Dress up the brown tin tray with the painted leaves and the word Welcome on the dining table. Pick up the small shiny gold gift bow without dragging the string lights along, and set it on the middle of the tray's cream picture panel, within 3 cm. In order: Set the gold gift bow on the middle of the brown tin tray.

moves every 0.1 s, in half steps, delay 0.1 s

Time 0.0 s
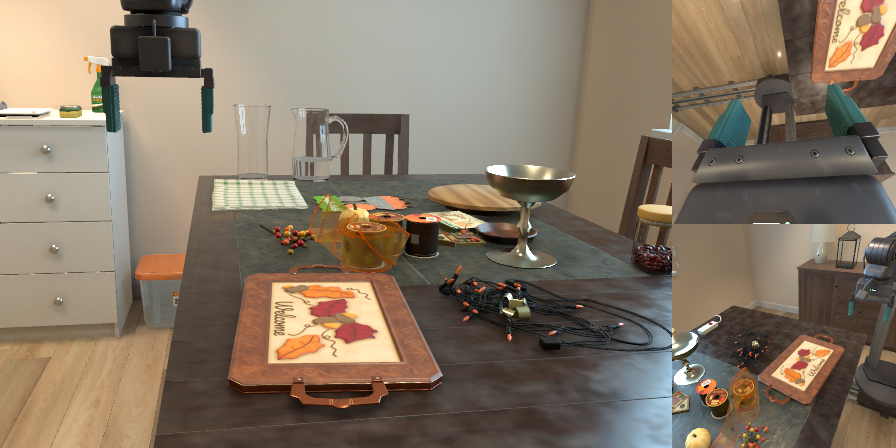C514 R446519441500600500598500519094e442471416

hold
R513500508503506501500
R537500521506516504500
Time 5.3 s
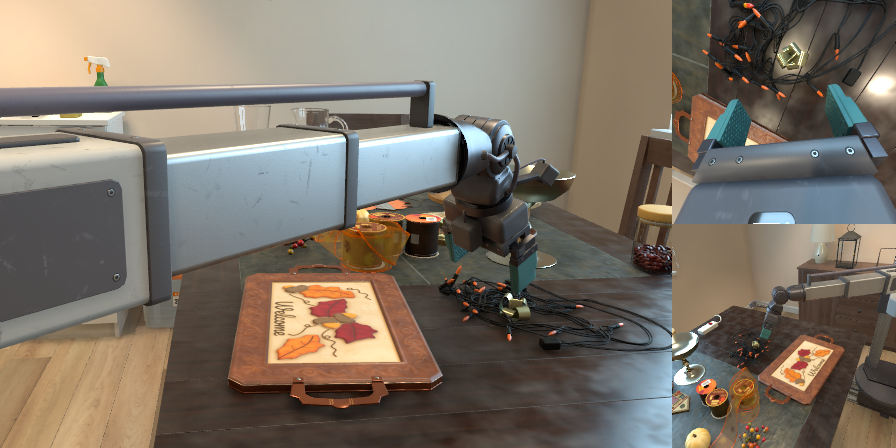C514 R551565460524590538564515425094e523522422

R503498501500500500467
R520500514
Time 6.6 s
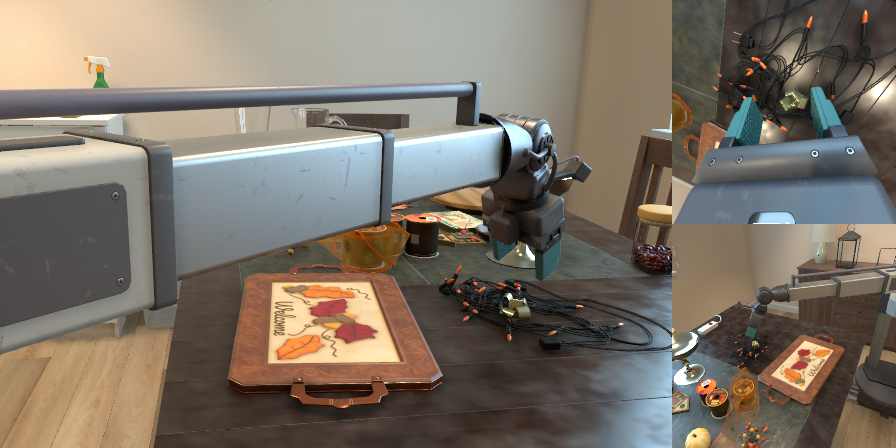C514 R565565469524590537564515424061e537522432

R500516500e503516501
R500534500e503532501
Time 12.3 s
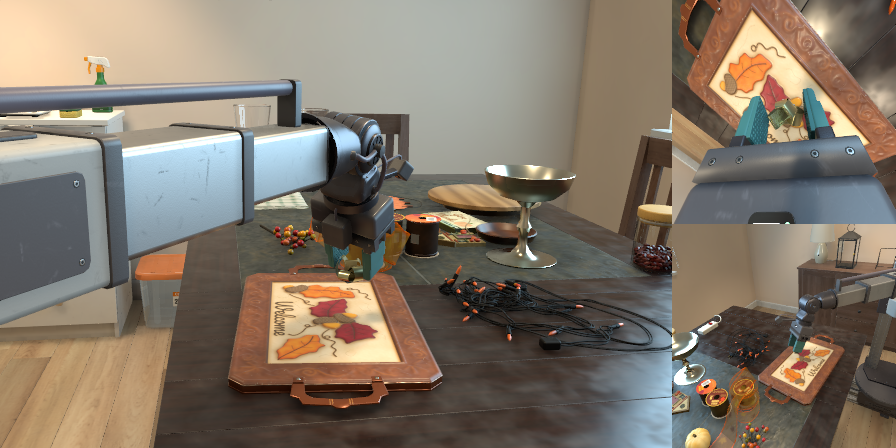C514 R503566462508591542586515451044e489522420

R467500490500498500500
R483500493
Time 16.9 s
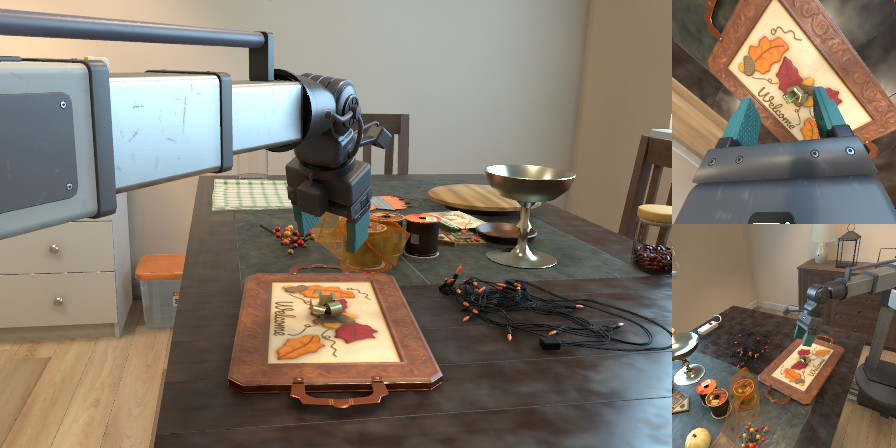C514 R497555460508591542586515452066e482511418

done
